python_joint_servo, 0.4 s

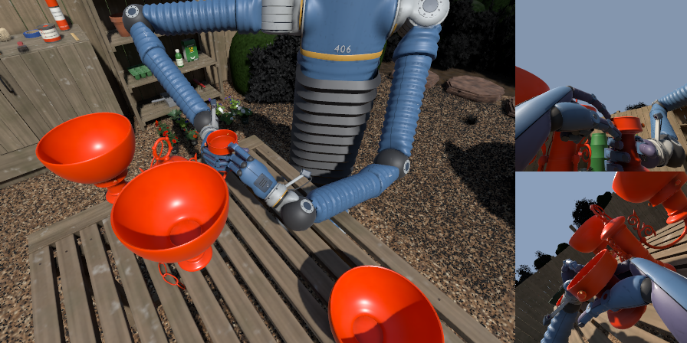R joints 107 83 -141 130 108 37 52, 568 -306 155, 42 91 0, 91 -42 1, 29, tips 15 3 145, 24 51 142, 6 43 138, -11 57 139. L joints 43 -2 -43 77 136 -63 -50, 600 -301 194, -67 -74 -11, -30 40 -87, 9, tips 23 -22 145, 23 -61 142, 5 -30 68, -8 -29 61. Torso joints 321. Camera 1110 -134 651, -70 -14 -70, -17 99 -3
right.servo_j([1.874, 1.456, -2.462, 2.276, 1.882, 0.650, 0.912])
right.gripper.move(0.029)
right.move_thumb(0.015, 0.003, 0.145)
right.move_index(0.024, 0.051, 0.142)
right.move_middle(0.006, 0.043, 0.138)
right.move_ring(-0.011, 0.057, 0.139)
left.servo_j([0.755, -0.030, -0.745, 1.352, 2.380, -1.108, -0.869])
left.gripper.move(0.009)
left.move_thumb(0.023, -0.022, 0.145)
left.move_index(0.023, -0.061, 0.142)
left.move_middle(0.005, -0.030, 0.068)
left.move_ring(-0.008, -0.029, 0.061)
torso.move(0.321)

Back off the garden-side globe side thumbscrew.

right.servo_j([1.875, 1.457, -2.462, 2.275, 1.882, 0.642, 0.922])
right.gripper.move(0.012)
right.move_thumb(0.016, 0.015, 0.147)
right.move_index(0.021, 0.040, 0.138)
right.move_ring(-0.011, 0.053, 0.138)
left.servo_j([0.939, -0.031, -0.929, 1.163, 2.719, -1.463, -1.754])
left.move_thumb(0.022, -0.022, 0.145)
left.move_index(0.023, -0.062, 0.143)
